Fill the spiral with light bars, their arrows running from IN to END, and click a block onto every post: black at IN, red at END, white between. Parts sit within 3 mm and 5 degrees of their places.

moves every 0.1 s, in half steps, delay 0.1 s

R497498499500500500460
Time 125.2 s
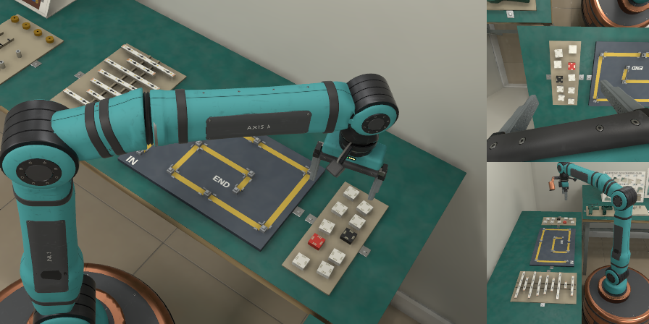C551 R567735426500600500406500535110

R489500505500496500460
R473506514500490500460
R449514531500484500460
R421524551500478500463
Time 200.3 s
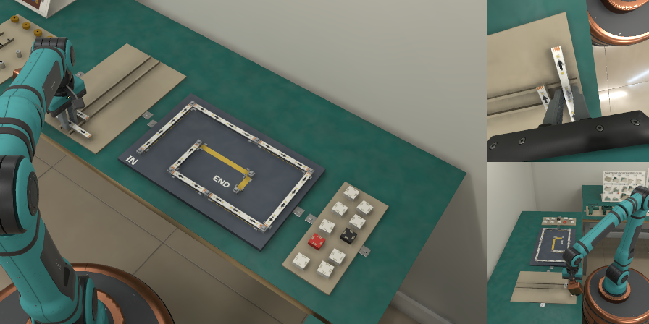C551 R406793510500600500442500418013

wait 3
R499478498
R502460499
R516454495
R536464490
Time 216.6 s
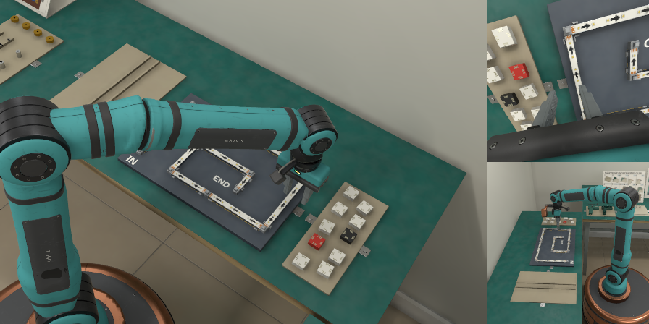C551 R556781450499600501418499557039

R610510435499502498500
R608518439
R601524443
R583528452
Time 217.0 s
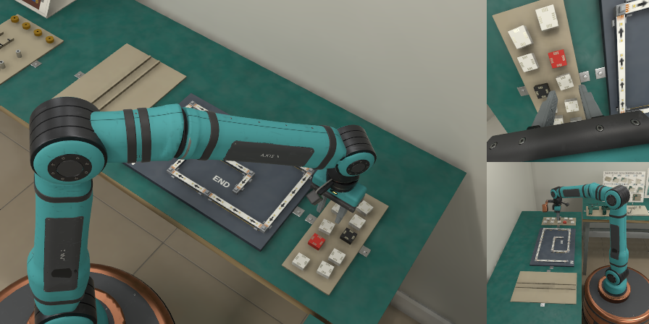C551 R575784439499600500418499558039

R560528464
R536522478
hold
R504502495
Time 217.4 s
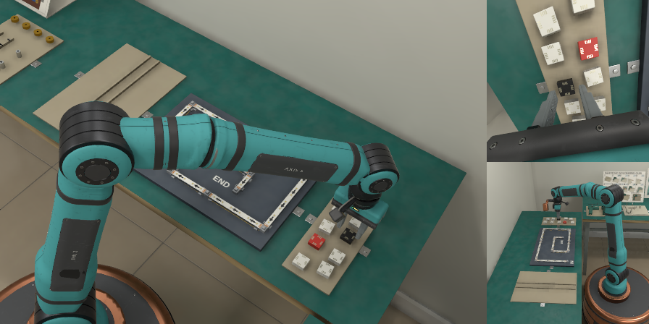C551 R583788434500600500418500558039

hold
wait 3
R497496502
hold
hold
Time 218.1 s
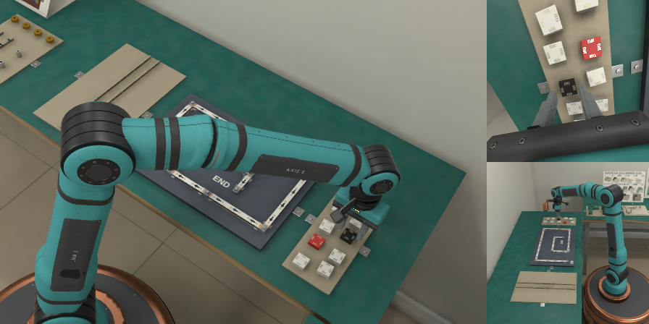C551 R583789434500600500418500558039

hold
hold
R498512497
R498526497
R498532497
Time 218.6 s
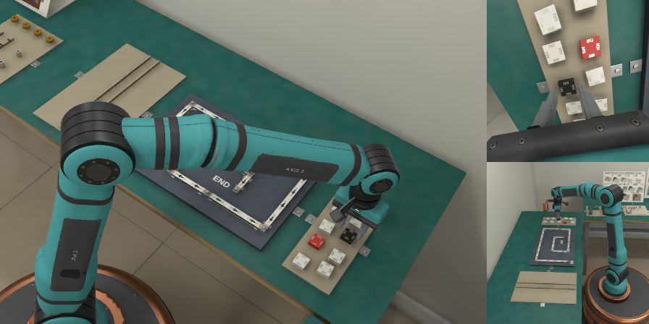C551 R583790434500600500418500558039

R499524498
R497512499
hold
hold
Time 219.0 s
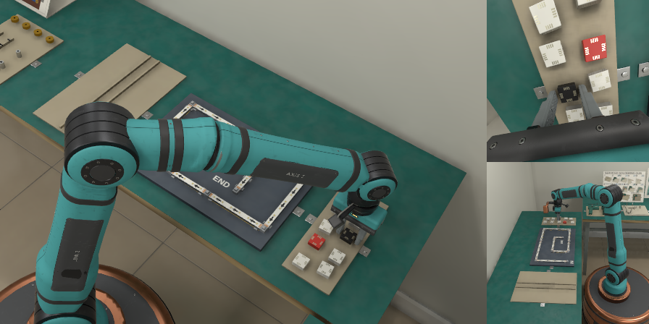C551 R583794434500600500418500558039

R497496499500500500461
hold
hold
R499498498
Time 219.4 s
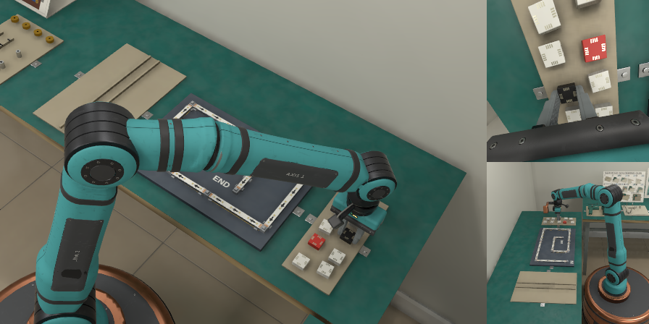C551 R583794434500600500418500558029

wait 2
R497478499
R496460500
R481452507
R460458515
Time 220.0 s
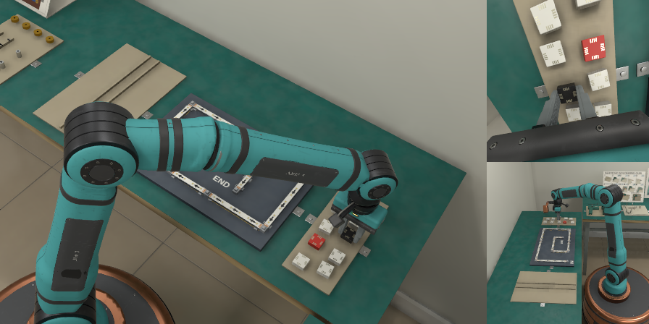C551 R583792434500600500418500558029

R426466529
R398468541500498500500
R376472550
R371476553
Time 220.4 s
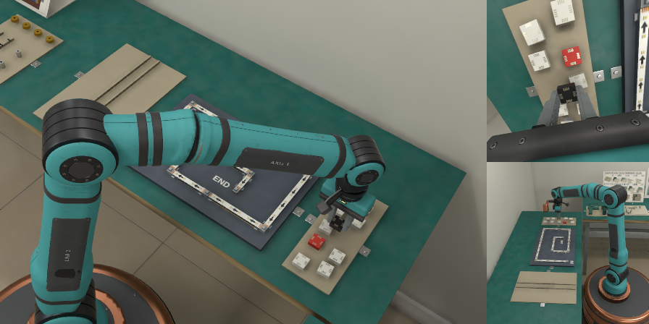C551 R570785440500600500418500557029

R367482555
R367486555
R366488553
R366490553
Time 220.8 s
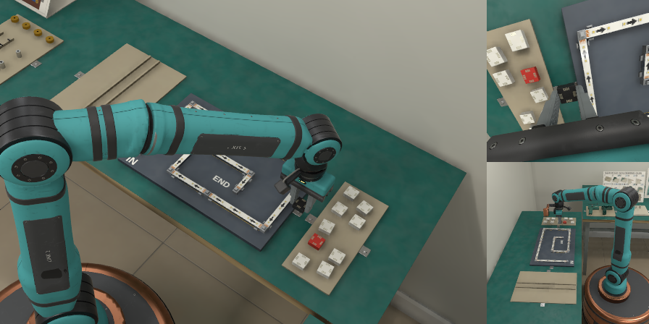C551 R548782449500600499418501557029

R366492553
R367494555
R367494555
R367496555
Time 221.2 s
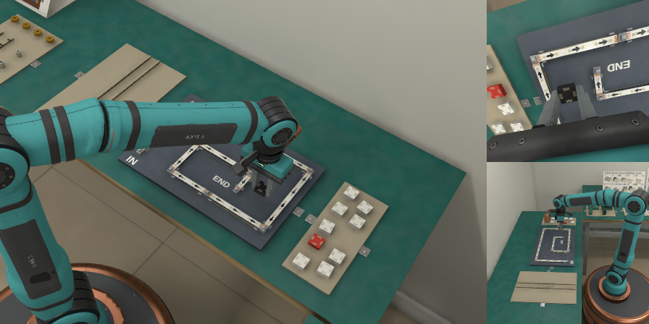C551 R526781459500600499418501557029

R367498555
R367500555
R367502555
R367504555
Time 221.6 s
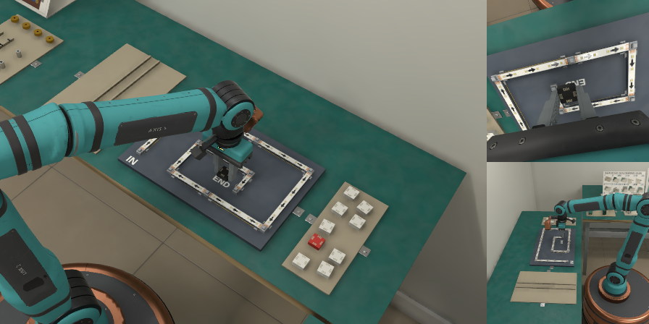C551 R503781468501600499418501557029

R367506555
R367506555501498502500
R367506555
R369508554
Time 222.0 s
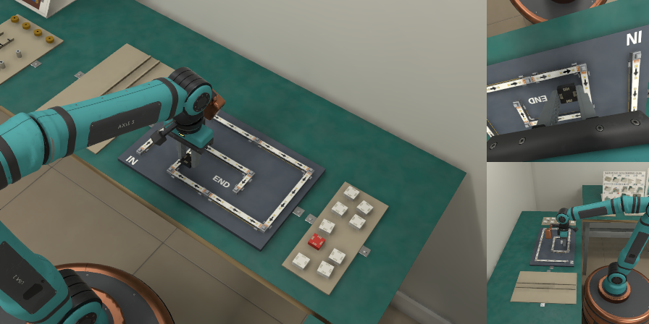C551 R481782478501600499417501556029

R374512551
R386512548
R412512537
R440512525
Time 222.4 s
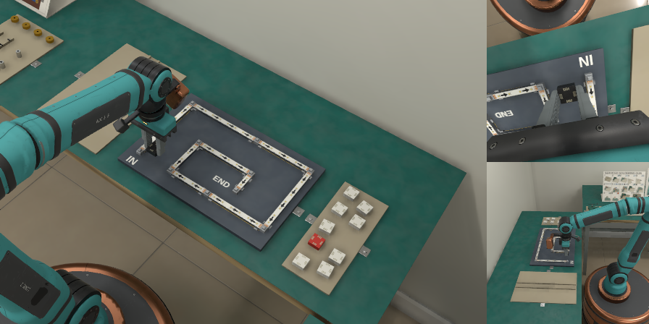C551 R462784486501600499417501556029

R468508513
hold
hold
hold
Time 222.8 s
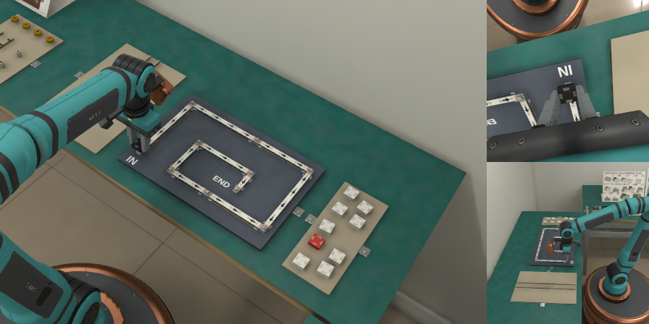C551 R454786489500600499417500556029

hold
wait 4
R499506498
R499514498
R499518498
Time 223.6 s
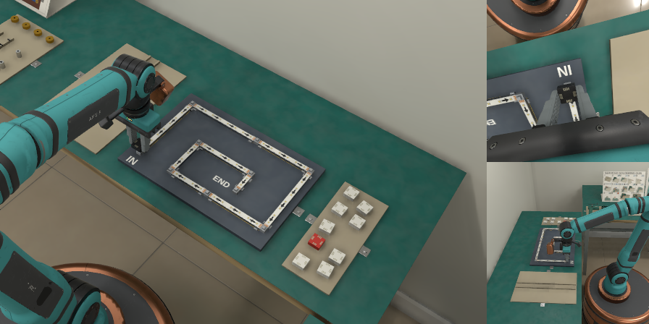C551 R454787489500600500417500556029

R499516498
R499518498
R499520498
R501520497
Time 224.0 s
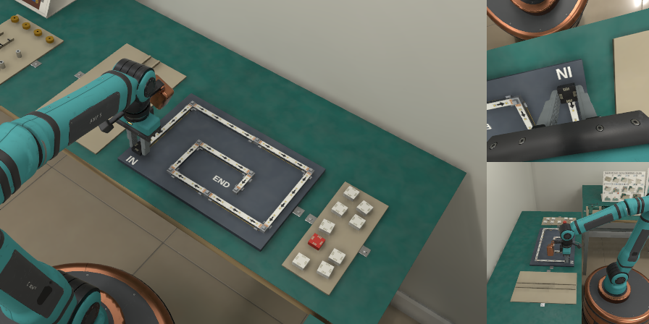C551 R454790489500600500417500556029

R501524497
R501524497500500500500
R501522497
R501508497
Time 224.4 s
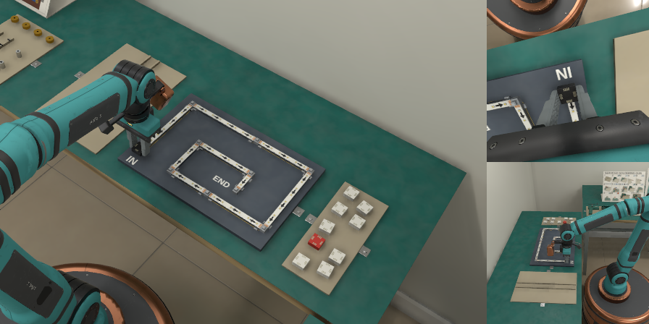C551 R454790489500600500417500556029

R501494497
R501492497
R501490497
hold
hold
R501494497
R501498497500500500510
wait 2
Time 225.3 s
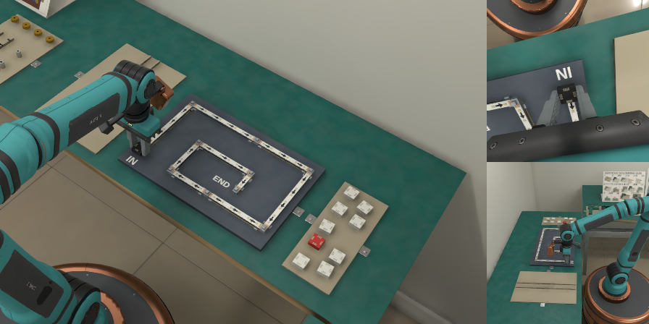C551 R455790489500600500417500556039

hold
R499496498
R499480498
R501462497
R516460492
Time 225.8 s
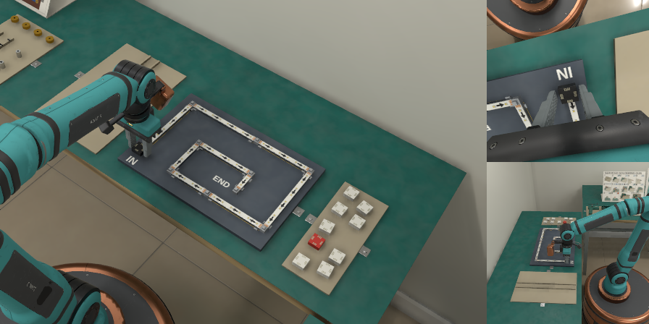C551 R455789489500600500417500556039

R536470483500498500500
R570480469
R598484457
R618486447499498498500
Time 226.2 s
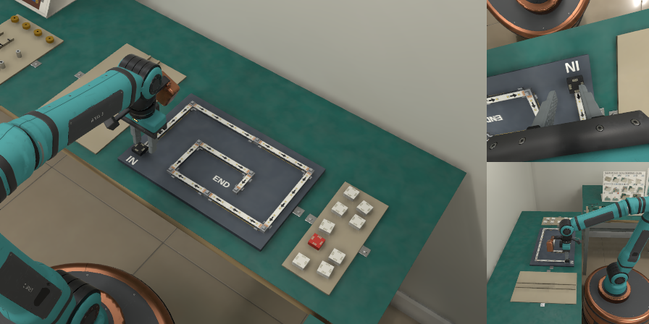C551 R462784486500600500417499556039

R625488445499496498500
R629488442
R632490443499496498500
R631492441
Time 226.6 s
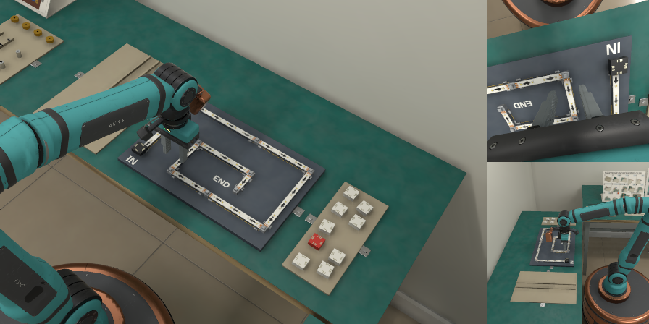C551 R483782477499600501416499554039

R632494443499496498500
R631496441
R631496441
R631498441499498498500
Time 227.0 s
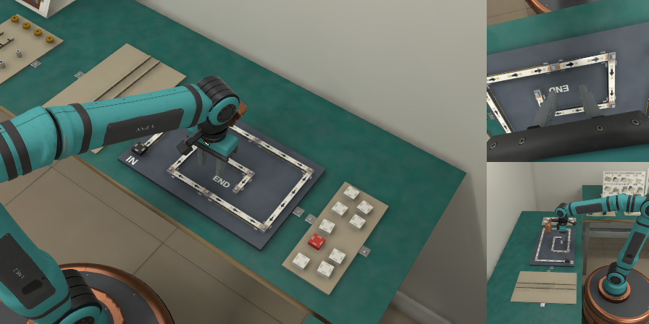C551 R503781469499600501415499553039

R629500442498496497500
R629504442
R630504444499496498500
R630506444
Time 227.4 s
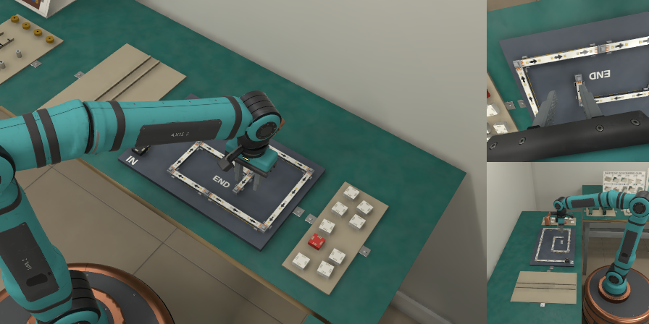C551 R528781458500600501414499551039

R632510443499496498500
R629512442
R629516442
R622518447497498499500
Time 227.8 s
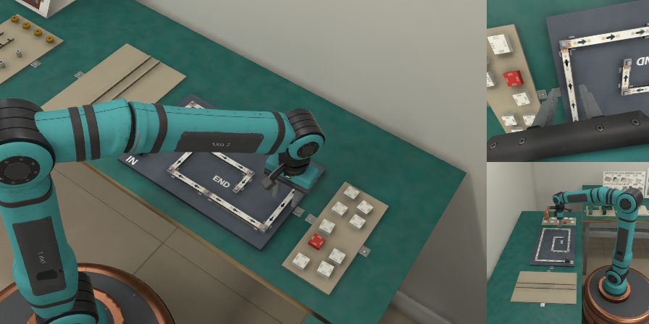C551 R550783448499600501413499550039

R611522451497496499500
R585522462
R557522475
R528514485
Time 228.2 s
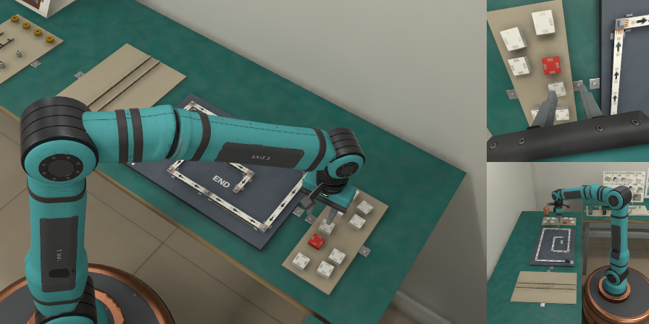C551 R567787441499600500413499548039

hold
hold
hold
hold
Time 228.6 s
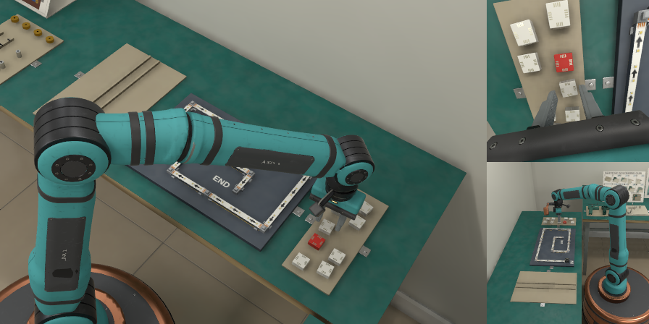C551 R571789439500600500412500548039

hold
hold
R497496502
hold
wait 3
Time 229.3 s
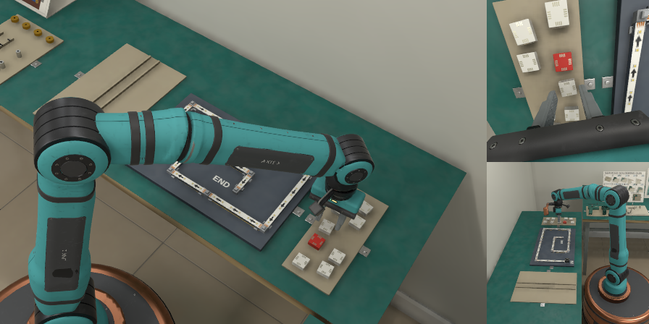C551 R571789440500600500412500548039

R499512498
R498526497
R498530497
R497524499
R497512499
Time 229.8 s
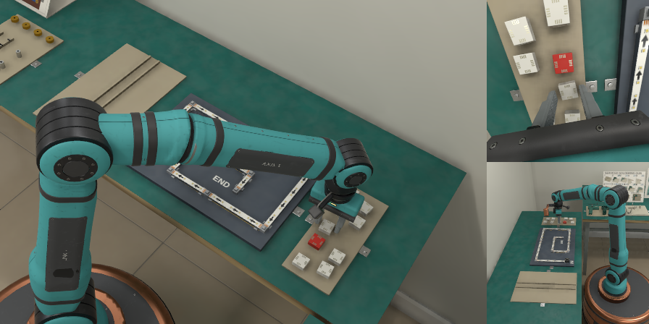C551 R571793439500600500412500548039

hold
R497500499
R497498499502498499461
hold
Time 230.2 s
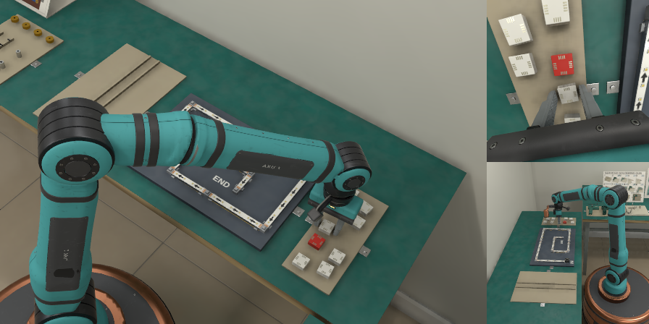C551 R571794440500600500412500548039

hold
R499496498500500500500
hold
hold
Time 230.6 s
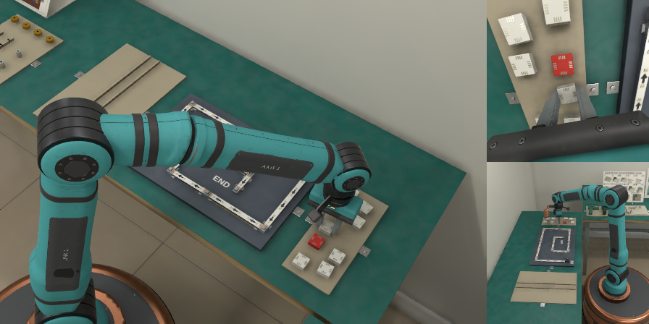C551 R571794440500600500412500548029

R497498499
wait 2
R497478499
R497460502
R487452513
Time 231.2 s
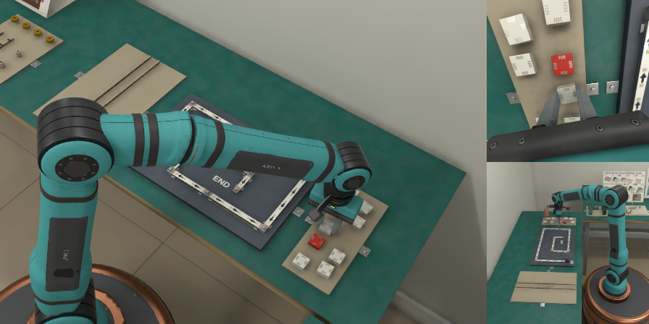C551 R571793440500600500412500548029

R471458529500502500500
R444464555
R423468577500504500500
R410472595
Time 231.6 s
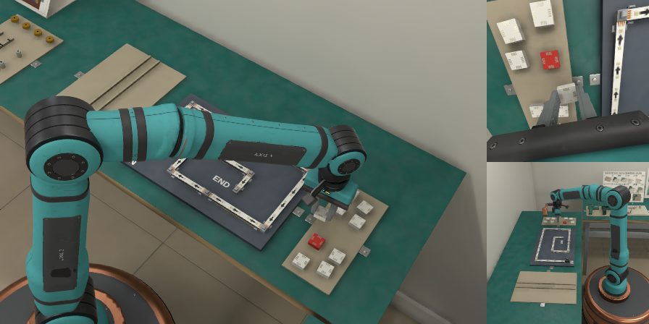C551 R563785448500600500413500549029

R404476601
R404480603501504502500
R401484603
R401488603503504501500
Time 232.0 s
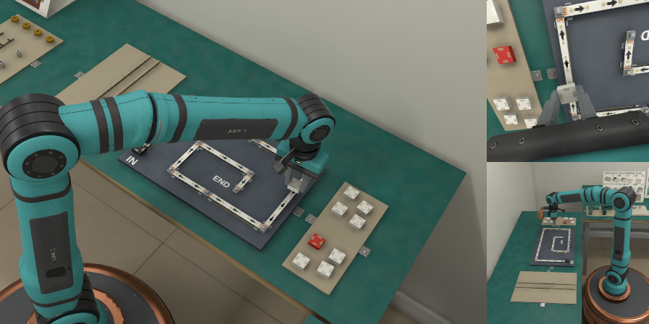C551 R547782465500600499414500550029

R401490603
R401494603502502499500
R402496604501504502500
R402496604
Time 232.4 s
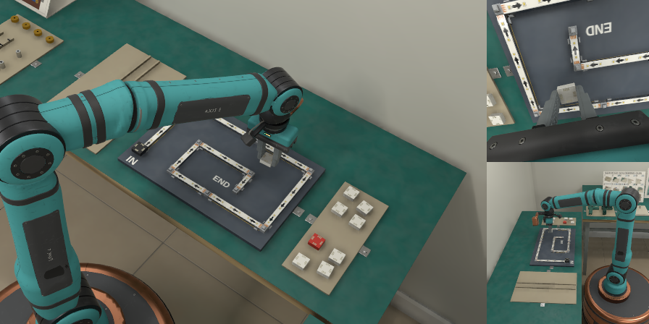C551 R531781483500600499414501552029

R402498604503504501500
R402500604
R400502605
R400506605501502502500
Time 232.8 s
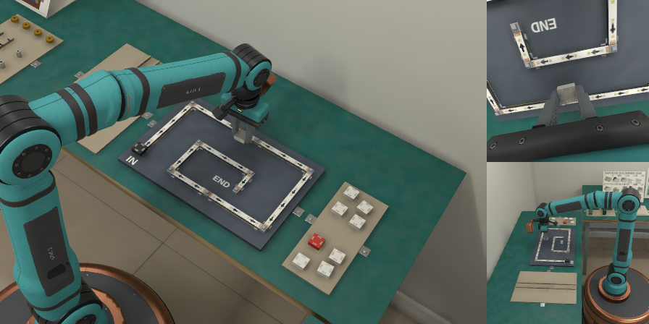C551 R514781501501600500415501553029

R402508604501504502500
R402510604501504502500
R404510603
R407510597501504502500
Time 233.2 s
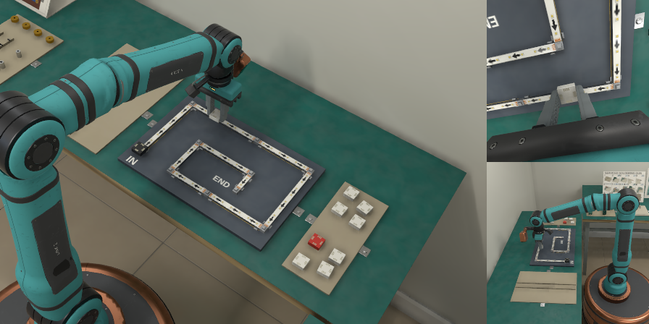C551 R498783519500600499416501555029

R416512589
R434514568
R454514547503502501500
R475510525
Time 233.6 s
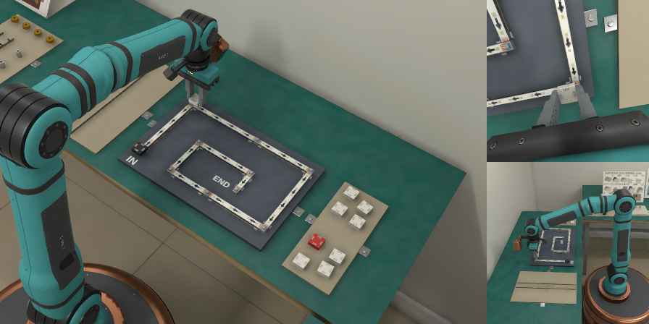C551 R486786532500600499417500556029

hold
hold
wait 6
R502504499
R502512499
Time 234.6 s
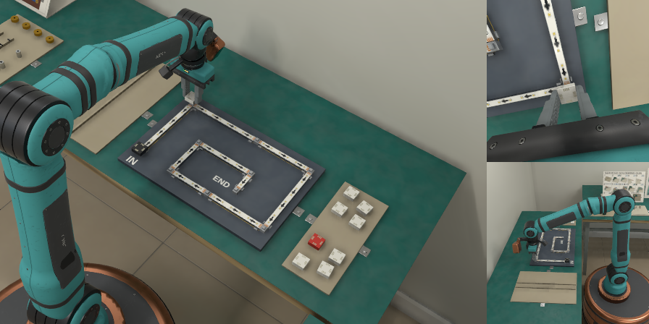C551 R485786534500600500417500556029

R499516498
R499516498
R499516498
R499518498
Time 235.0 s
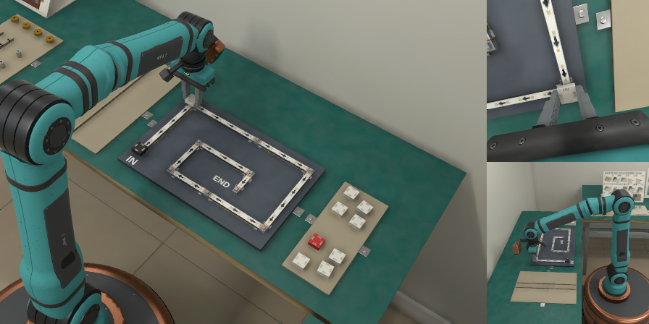C551 R485789534500600500417500556029

R499520498
R499524498
R499524498
R499522498
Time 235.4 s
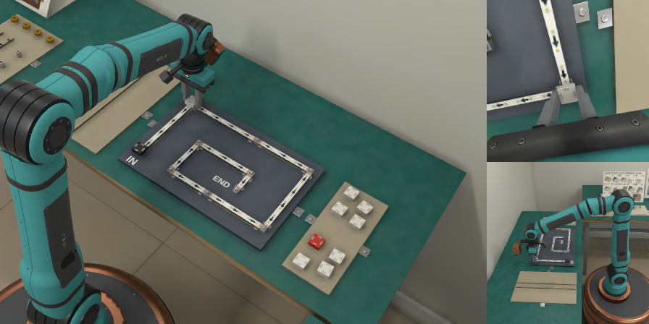C551 R485790534500600501417500556029

R499508498
R499496498
R499492498
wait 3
R499494498
R499498498498500501510
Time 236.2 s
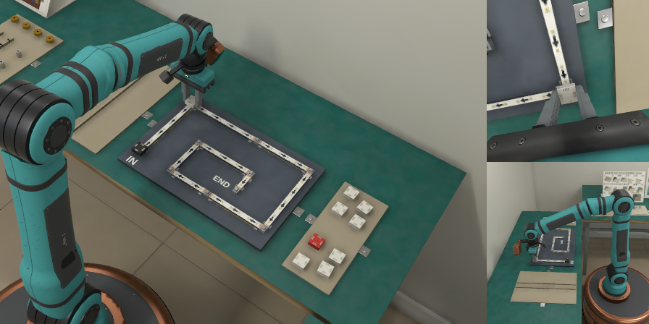C551 R485790534500600501417500556029

hold
hold
hold
R499496498
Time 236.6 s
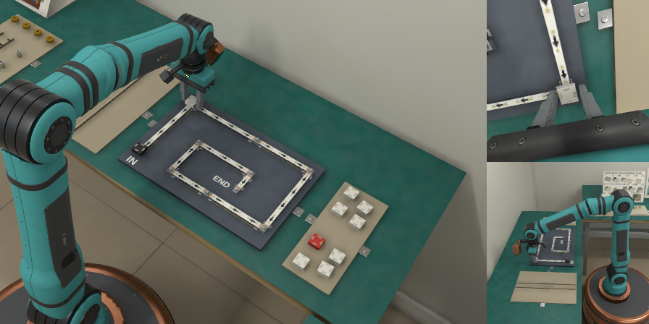C551 R485790534500600500417500556039

R499478498
R502462496
R514460489
R532470476500502500500
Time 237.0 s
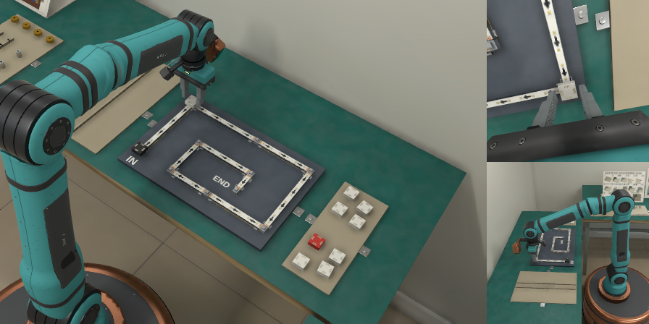C551 R485786533500600500417500556039

R561480458
R588484441500504500500
R604486429
R613488424499504498500
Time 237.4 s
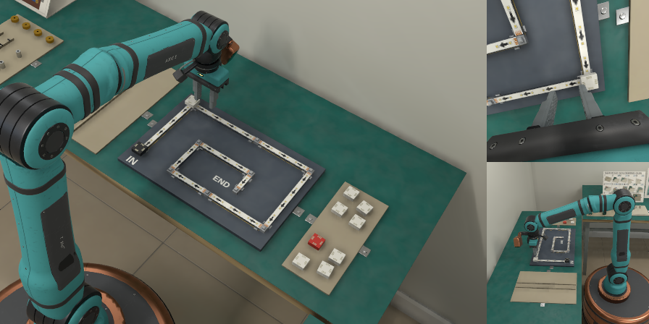C551 R496783526499600500418499557039

R614490421
R615490423499504498500
R615492423
R615494423499504498500
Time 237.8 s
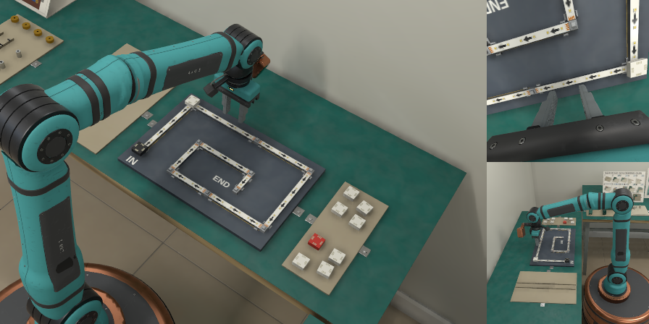C551 R516782513499600500419499559039

R616496422
R615496420499504498500
R614498421
R615500423
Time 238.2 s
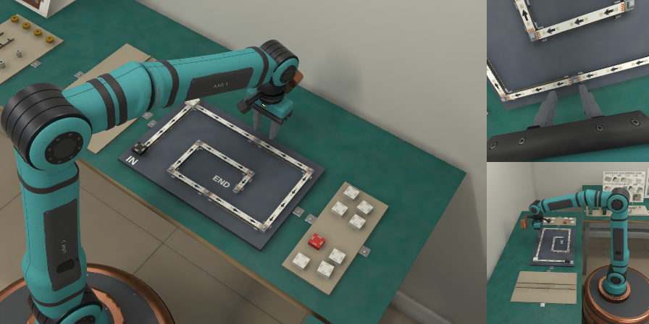C551 R538781498499600500421499561039

R615500423499502498500
R615502423499504498500
R614506421
R614508421499504498500
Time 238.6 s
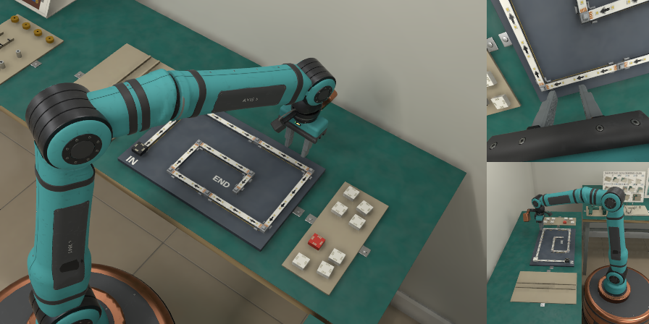C551 R558782485499600501422499562039

R615512423
R613514424499502498500
R608518427499502498500
R598522433499504498500
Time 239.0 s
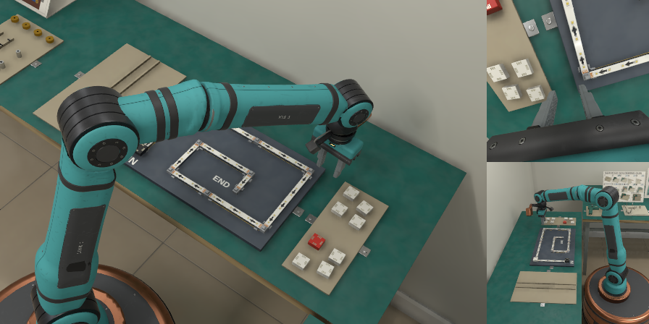C551 R577785472499600501423499563039

R575522450
R551522464
R526512482
hold
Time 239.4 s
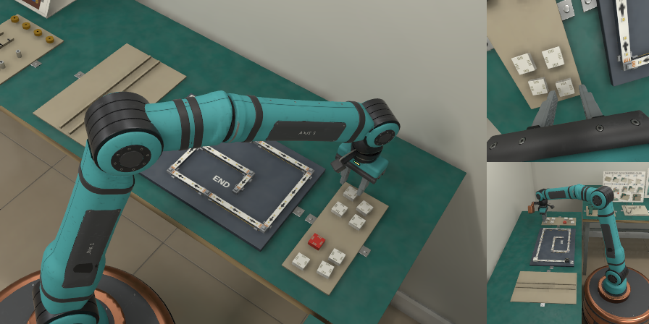C551 R588789465499600500424499565039

R501498497
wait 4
R497496499
hold
hold
R495502499500494500500
R495508499500490500500
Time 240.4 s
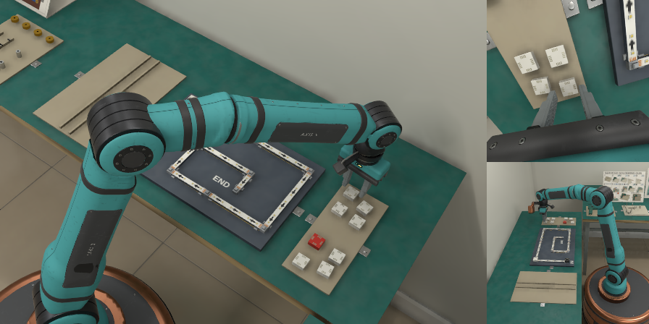C551 R588789465500600500424500565039

R495516499500490500500
R497522499
R497522499
R497518499
